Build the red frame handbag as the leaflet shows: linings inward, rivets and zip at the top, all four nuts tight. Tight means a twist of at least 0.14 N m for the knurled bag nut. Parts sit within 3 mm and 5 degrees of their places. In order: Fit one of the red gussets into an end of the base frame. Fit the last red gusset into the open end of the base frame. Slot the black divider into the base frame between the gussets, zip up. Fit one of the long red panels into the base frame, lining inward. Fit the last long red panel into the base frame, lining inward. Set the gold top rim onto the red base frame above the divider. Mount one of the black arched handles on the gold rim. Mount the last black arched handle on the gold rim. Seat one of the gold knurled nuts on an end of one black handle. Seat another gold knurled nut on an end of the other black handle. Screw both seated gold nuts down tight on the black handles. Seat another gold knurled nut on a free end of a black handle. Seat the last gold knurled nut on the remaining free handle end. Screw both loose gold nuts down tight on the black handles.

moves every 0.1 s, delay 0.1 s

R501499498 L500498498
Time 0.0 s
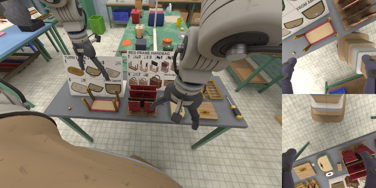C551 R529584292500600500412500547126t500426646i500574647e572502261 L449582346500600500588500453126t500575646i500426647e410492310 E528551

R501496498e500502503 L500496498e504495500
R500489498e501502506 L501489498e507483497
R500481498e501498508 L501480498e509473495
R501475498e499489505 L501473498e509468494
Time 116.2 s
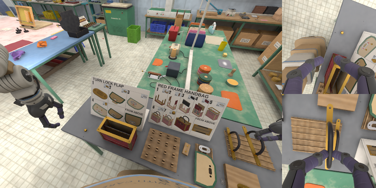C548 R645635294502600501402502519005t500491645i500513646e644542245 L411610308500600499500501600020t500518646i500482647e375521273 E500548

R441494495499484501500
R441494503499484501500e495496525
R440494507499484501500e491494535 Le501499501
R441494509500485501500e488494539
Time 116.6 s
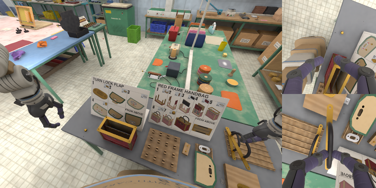C548 R621633294502600501400502496005t500491645i500513646e642541252 L411611308500600499500501600020t500518646i500482647e375522274 E500548

R443494509500485501500
R443493509499485501500
R442493510499485501500
R442494510500485501500e467492549 Le501499501
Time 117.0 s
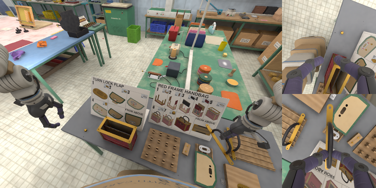C548 R598631298501600501403501475005t500491645i500513646e634540271 L411610308500600499500501600020t500518646i500482647e375521273 E500548

R443494510500485501500e462488547
R443493510500484501500e456488545
R443493510500484501500
R445494509500485501500
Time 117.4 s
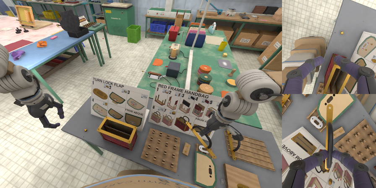C548 R575629303501600501411501454005t500491645i500513646e617536289 L411611308500600499500501600020t500518646i500482647e376521273 E500548

R445494509500486500500
R443493510500485500500e445489527
R444493510500485501500e445487521
R445493510501485501500e447491516
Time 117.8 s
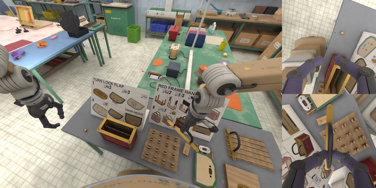C548 R552626307501600501423501436005t500491645i500513646e594531300 L411610307500600499500501600020t500518646i500482647e376520273 E500548

R445493510501485501500t500517491i500471484e447496511 Le500501502
R445495509500485500500e444497507
R448494509500486500500
R451494509501486501500
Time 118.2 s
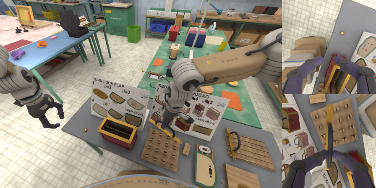C548 R529624311501600500438501421004t500491645i500512646e572530303 L411610307500600499500501600020t500518646i500482647e376521272 E500548

R461495507501489501500
R473496504501492501500
R487497502
hold
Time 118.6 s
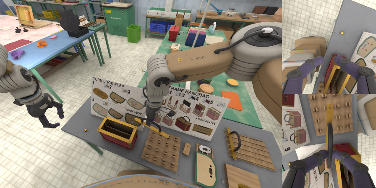C548 R514623314500600501450501413004t500491645i500512646e561530302 L411610307500600499500501600020t500518646i500482647e376521273 E500548

hold
hold
hold
hold
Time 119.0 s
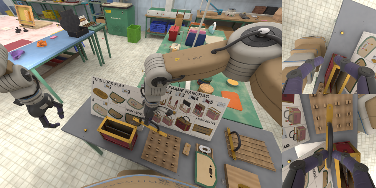C548 R513623315500600501450501413004t500491645i500512646e561530302 L411610307500600499500501600020t500518646i500482647e376521273 E500548

R502499498
R503499498
hold
hold
hold
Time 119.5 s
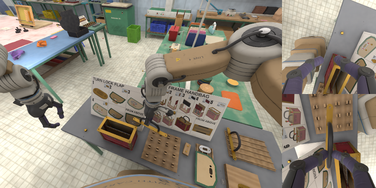C548 R514623315500600501450501413004t500491645i500512646e561530302 L411610307500600499500501600020t500518646i500482647e376521273 E500548

B501503503
B506513512
R500499499 B512528526
B517541537
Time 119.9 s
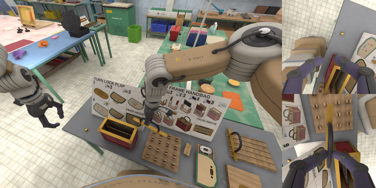C548 R513623315499600501450501413004t500491645i500512646e556530305 L410609308500600500500500600020t500518646i500482647e371521273 E500548

B520548543
B520547543
B516538535
B511525523
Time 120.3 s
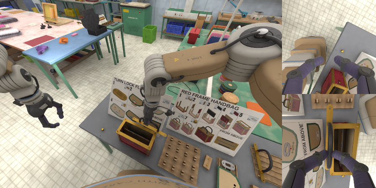C548 R514623314501600501450501413004t500491645i500512646e561530302 L412611307501600499500501600020t500518646i500482647e376521271 E500548

hold
hold
hold
hold
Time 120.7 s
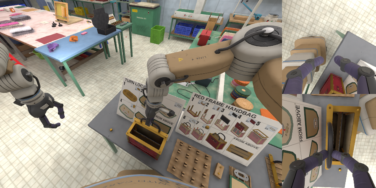C548 R515623314500600501450501413004t500491645i500512646e562530302 L412609307500600500500500600020t500518646i500482647e376521273 E500548

hold
hold
hold
hold
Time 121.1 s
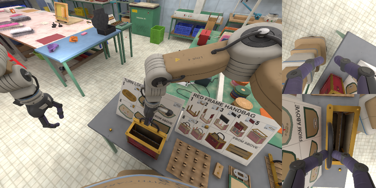C548 R514623315500600501450501413004t500491645i500512646e562530302 L411610307500600499500501600020t500518646i500482647e377521273 E500548

hold
hold
R501503500497500502500
R502507502495499503500
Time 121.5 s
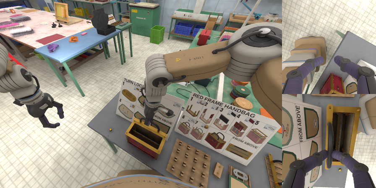C548 R514623315500600501450501413004t500491645i500512646e561531302 L411610307500600499500501600020t500518646i500482647e376521273 E500548

hold
R503501500499500501500
hold
hold
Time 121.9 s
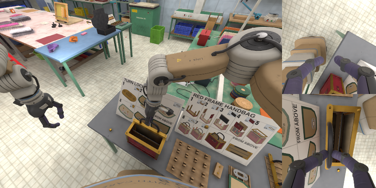C548 R514625315497600496451495413004t500491645i500512646e563532303 L411610307500600499500501600020t500518646i500482647e376521272 E500548

hold
hold
R501499498
R500499498
hold
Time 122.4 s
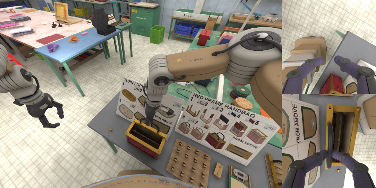C548 R514626315497600496451495413004t500491645i500512646e563532303 L411610307500600499500501600020t500518646i500482647e376521273 E500548

hold
hold
R502498499499500500500
R503498499t500516492i500470483
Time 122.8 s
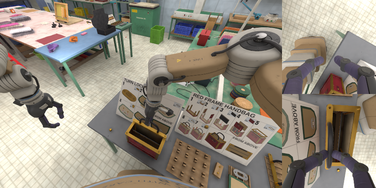C548 R514626315497600496451495413004t500491645i500512646e563532303 L411610307500600499500501600020t500518646i500482647e376521273 E500548

hold
hold
hold
R501501498
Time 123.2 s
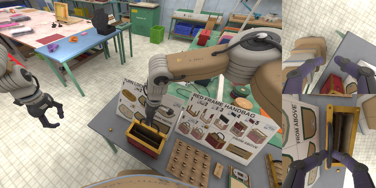C548 R514625315497600495451495413004t500491646i500512646e563532303 L411610307500600499500501600020t500518646i500482647e376521273 E500548

R501503498
R501504498
R501504498
R501505498
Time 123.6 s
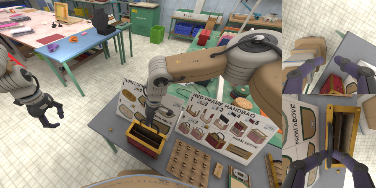C548 R514627315497600495451495413004t500491646i500512646e562534303 L411610307500600499500501600020t500518646i500482647e376521273 E500548

R501505499
hold
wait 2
R502499498t500509496i500484493
Rt500501500i500499500
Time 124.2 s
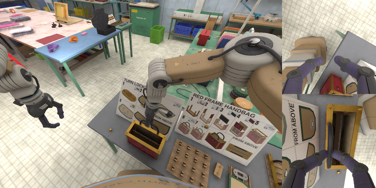C548 R514629315497600495451495413005t500491646i500512646e562535303 L411610307500600499500501600020t500518646i500482647e376521273 E500548

Rt500498500i500502500
Rt500496500i500504500
Rt500492500i500505500
Rt500492500i500506500
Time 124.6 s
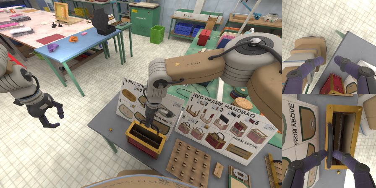C548 R514629315497600495451495413013t500486646i500516646e562535303 L411610307500600499500501600020t500518646i500482647e376521273 E500548

Rt500495500i500502500
hold
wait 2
R501487499t500497500i500502500
R502475499
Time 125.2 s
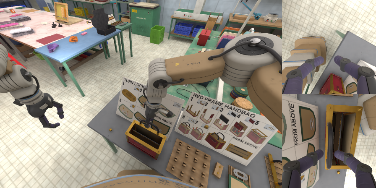C548 R514629315497600495451495413021t500481646i500518646e563534303 L411610307500600499500501600020t500518646i500482647e376521273 E500548

R507465498500501500500t500498500
R515463496500503500500
R530477493500509500500i500501500
R545497491500514499500
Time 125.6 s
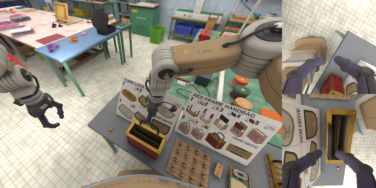C548 R518615315497600496448495415025t500478646i500520647e571526302 L411610307500600499500501600020t500518646i500482647e376521273 E500548

R555509490499517499500e548505498
R557512490499517499500
R557512489500517499500
R556513488500516498500
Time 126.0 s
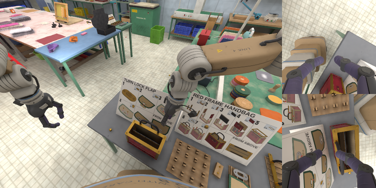C548 R539619311497600497430495429026t500478646i500521647e592528300 L411610307500600499500501600020t500518646i500482647e376521272 E500548

R556513489500516498500
R556513490499516499500
R557513489500517499500
R557512489500517499500e544507472
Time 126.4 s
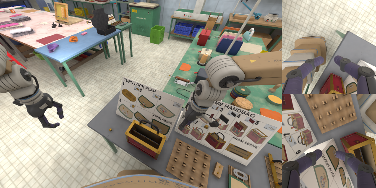C548 R562625307498600497415496448026t500478646i500521647e612533292 L411610307500600499500501600020t500518646i500482647e376521272 E500548

R555512489500516499500e540506470
R554512490500516499500e536507468
R556513489500517498500
R555512490501516498500
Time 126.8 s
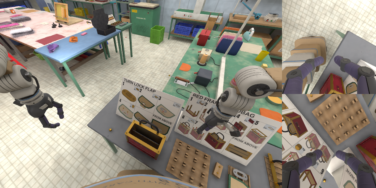C548 R585630303498600498405497469026t500478646i500521647e628536278 L411610307500600499500501600020t500518646i500482647e375521273 E500548

R556512490501517499500
R555512490501516499500
R556513489500517499500
R554512490500516499500
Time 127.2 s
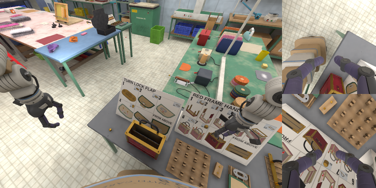C548 R608636299499600499400499492026t500478646i500521647e638540262 L411609308500600499500501600020t500518646i500482647e375521273 E500548

R555512490501517499500
R555512490501517498500
R553512489501516498500
R548511491501514499500
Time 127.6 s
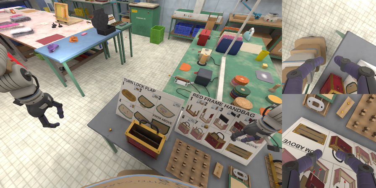C548 R631642296499600499401499516026t500478646i500521647e642543251 L411609308500600499500501600020t500518646i500482647e375521273 E500548

R540508492501512499500
R528505494501509499500
R513501497
R504499499500501499500
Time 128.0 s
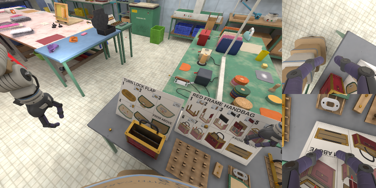C548 R645645293499600500405499531026t500478646i500521647e643544249 L411609308500600499500501600020t500518646i500482647e375521273 E500548

hold
hold
hold
hold
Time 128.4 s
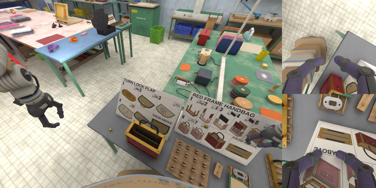C548 R646645293500600500405500532026t500478646i500521647e643544249 L411609308500600499500501600020t500518646i500482647e375521273 E500548

R498498499
R497498499
R497498499
hold
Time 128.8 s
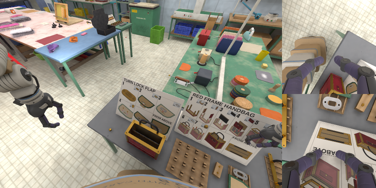C548 R645645293500600500405500532026t500478646i500521647e643544249 L411609308500600499500501600020t500518646i500482647e375521273 E500548

hold
hold
B498496492
B493487475
B488477459
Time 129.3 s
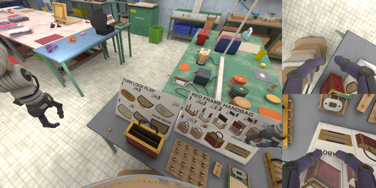C548 R646645293501600500405501531026t500478646i500521647e644544248 L411610307501600499500501600020t500518646i500482647e377521272 E500548

B485472449
B485473450
B489479461
R496497501 B494489480
